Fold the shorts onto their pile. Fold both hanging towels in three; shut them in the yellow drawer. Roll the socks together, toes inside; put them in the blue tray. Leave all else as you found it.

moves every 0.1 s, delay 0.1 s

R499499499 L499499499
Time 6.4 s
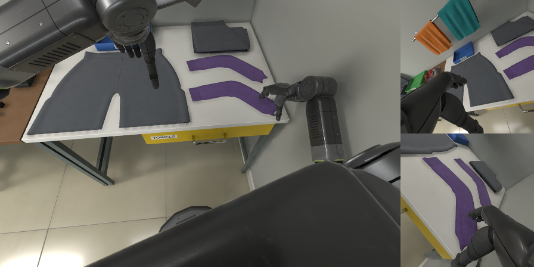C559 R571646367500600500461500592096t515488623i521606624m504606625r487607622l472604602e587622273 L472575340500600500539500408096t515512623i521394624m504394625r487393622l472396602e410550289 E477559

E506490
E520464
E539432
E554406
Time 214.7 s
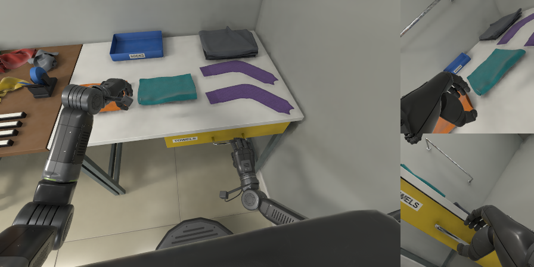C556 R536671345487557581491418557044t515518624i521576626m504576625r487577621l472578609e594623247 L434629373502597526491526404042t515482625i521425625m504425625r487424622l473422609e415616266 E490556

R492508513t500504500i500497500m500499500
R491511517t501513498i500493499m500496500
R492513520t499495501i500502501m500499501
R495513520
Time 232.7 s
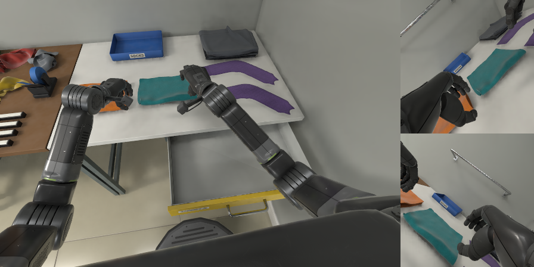C556 R491621385475581553466441573042t515519624i521575625m504575625r488575622l473577609e566620290 L435629373502597526491526404042t515482625i521425625m504425625r487424622l473422609e415616266 E490556

R507500505499506500500e496500502
R504499502500504500500e497500501
hold
hold
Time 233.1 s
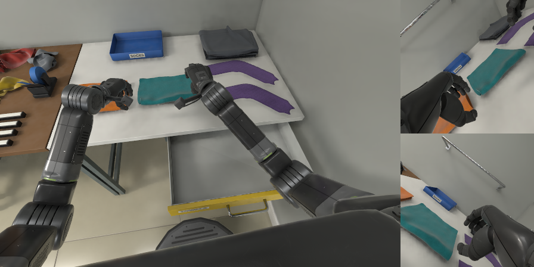C556 R494621388481582554473443577042t515519624i521575625m504575625r488575622l473577609e564620290 L435629372502597526491526404042t515482625i521425625m504425625r487424622l473422609e415616266 E490556

hold
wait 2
R501498498
hold
R501499499
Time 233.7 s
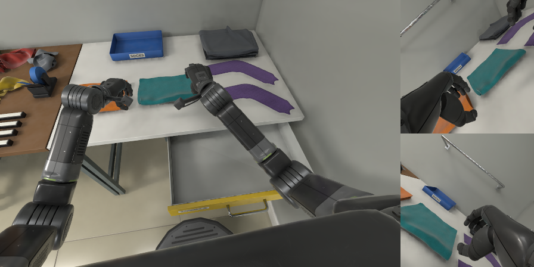C556 R494621388481582555473442577042t515519624i521575625m504575625r488575622l473577609e564620290 L434629372502597526491526404042t515482625i521425625m504425625r487424622l473422609e415616266 E490556

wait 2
R500500502499500500500t500496500i500504500m500504500r500504500l500505500 L502499503t500504500i500496501m500496500r500496500l500496500
R499503505498500499500t500495500i500505500m500505500r500505500l500506500 L503500507501499500500t500505500i500495501m500495500r500495500l500495500
R499508509496500499500 L506503514i500496500
R498513513494500499500 L508506520502499500500
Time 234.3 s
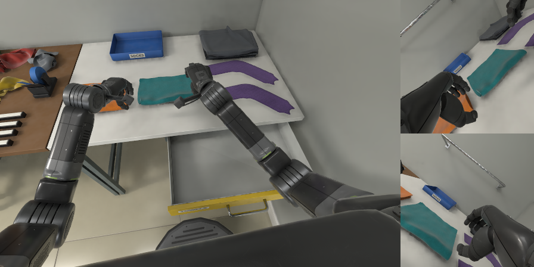C556 R494622389482583553473444578047t515516624i521578625m504578625r488579622l473581609e563619291 L435629374502596526492526404048t515484625i521421626m504421625r487421622l472419609e416616267 E490556

R497517517493500498500i500501500e499486520 L509508525503498500500
R497520518493500497500t500499500e499483522 L509510526503497500500
R499521518493500497500e495485518 L508514524503497500500e510494514
R497521515492500498500 L507515520503498500500e503492512
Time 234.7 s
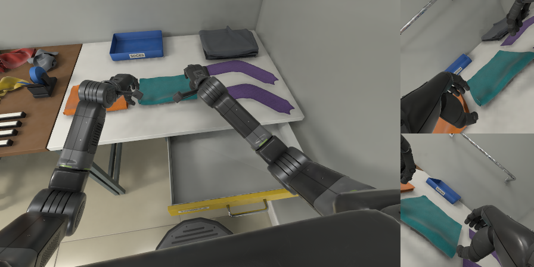C556 R493630396485588545471453583051t515514624i521580625m504580625r488580622l473583609e562614298 L438633384502596529494529404051t515486625i521420625m504420625r487419622l472418609e422614273 E490556

R497522512492500498500 L505516516503498500500e500493510
R496523511492500497500 L503518514503498500500e501493509
R497524510493500497500 L501520512501498500500e504493510
R498523509494500498500 L501521510498499500500
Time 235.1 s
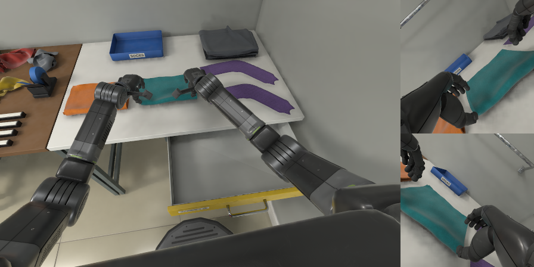C556 R491641401488593534470464588052t515513624i521580625m504580625r488580622l473583609e557609304 L441641393501595533497533405051t515486625i521420625m504420625r487419622l472418609e423611278 E490556

R498523506495500498500 L501521508496499500500
R498520504496500498500 L501520505496500500500
R499514502497500499500 L500514502497500500500
R500507501498500500500 L500509500498500500500
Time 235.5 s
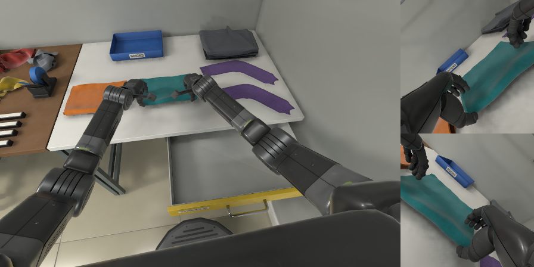C556 R490651404491596526468473591052t515513624i521580625m504580625r488580622l473583609e551606307 L441650396500596528498528404051t515486625i521420625m504420625r487419622l472418609e426608282 E490556

R500502500499500500500
hold
hold
L500499499
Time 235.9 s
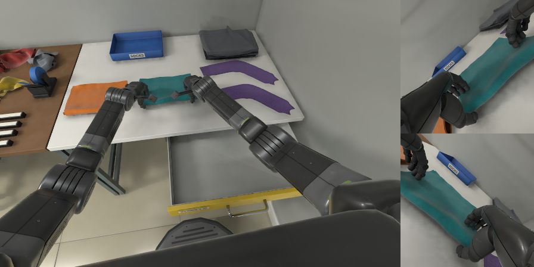C556 R490653405491597524468475591052t515513624i521580625m504580625r488580622l473583609e549605308 L441653397500597526498526404051t515486625i521420625m504420625r487419622l472418609e427607283 E490556

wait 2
R500499499t500505500i500495500m500495500r500495500l500496500 Lt500494500i500505500m500505500r501505500l500504500
L501499500
Rt500505500i500495500m500495500r500495500l500496500 Lt500494500i500505500m500505500r500505500l500504500
Rt500504500i500495500m500495500r500495500l500496500 L500499499t500496500i500505500m500505500r500505500l500504500
Rt500504500i500495500r500495500l500496500 Lt500496500m500505500r500505500l500504500
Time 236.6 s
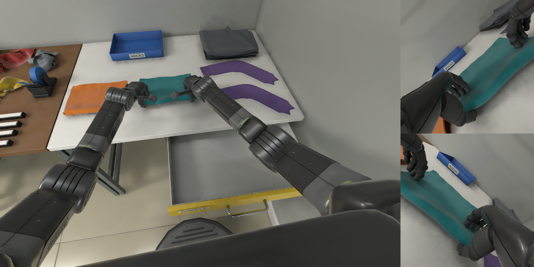C556 R490654405491597524468475591043t515518624i521575625m504575625r488576622l473579609e549605308 L441653397501597526498526404041t515481625i521425625m504425625r488424622l472421609e427607284 E490556

Ri500495500m500495500r499495500l500496500 Lt500496500i500504500m500505500r500506500l500504500
Rt500504500i500495500m500495500r499495500l500496500 Lt500495500i500504500m500505500r500505500l500504500
Rt500504500i500495500r500495500l500496500 Lt500495500i500504500m500505500r500506500l500504500
Rt500504500i500495500m500495500r500495500l499496500 Lt500495500i500504500m500505500r500506500l500505500
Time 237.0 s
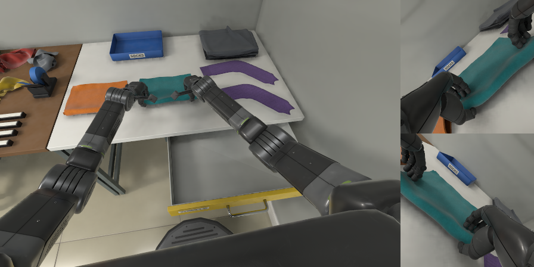C556 R490654405491597524468475591033t515522624i521569625m504569625r487569622l473574609e549605308 L441653397501596526498526404031t515476625i521430625m504431625r488431622l472427609e427607283 E490556

R500500500t500504500i500495500m500495500r500495500l499496500 Lt500495500i500504500m500505500r500506500l500505500
Rt500504500i500494500m500495500r500495500l500495500 L501500500t500495500i500504500m500505500r500506500l500505500
R500500499t500505500i500494500m500495500r500495500l500495500 Lt500495500i500504500m500505500r500506500l500505500
R501500499t500505500i500494500m500495500r500495500l500495500 L500500500t500495500i500505500m500505500r500506500l500506500
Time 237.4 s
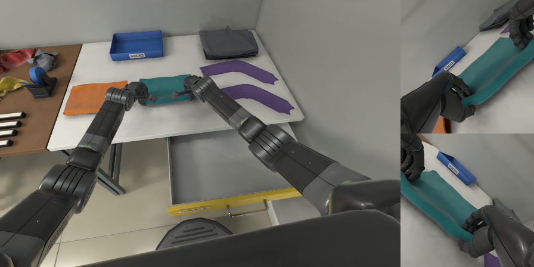C556 R490654405491597524468475591023t515526624i521563626m504564625r487563622l472569609e549605308 L441654397500597526498526404019t515471625i521435625m504437625r488438622l472433609e427607284 E490556

R501501499t500505500i500493500m500495500r500494500l500495500 L500500499t500494500i500505500m500505500r500506500l500506500
Rt499506500i500493500m500494500r500494500l500494500 L500500499t499494500i500505500m500506500r500506500l500506500
R501501500t499507499i500492499m500494499r500494500l500494500 L500501499t499493499i500505500m500506499r500506500l500506500
Rt499506499i500490498m500493499r500494499l500494500 Lt499492499i500506500m500507499r500506499l500506500
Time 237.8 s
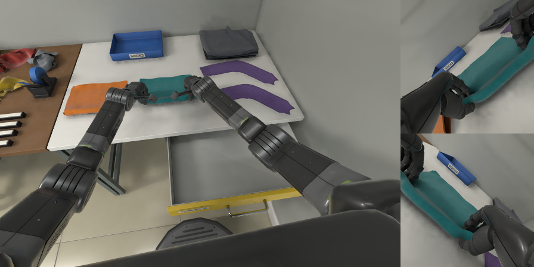C556 R490654405491597524468474591016t516529625i521558627m504560626r487556622l472562609e549605308 L441654397500596526498526404010t516466625i521440626m504441626r488446622l472440609e427607284 E490556

Rt499503499i500490498m500492499r500493499l500494500 L500501500t499496499i500507500m500507499r500506499l501506500
R501502499i499496499r500494499l500494500 Li500508499m500503499l501506500
R501503499t499507498i499495498m500497498l500493500 L500502499i500510498l500505500
R501503499t500514497i499494498m500497497 Lt499493498i500506498m500504498
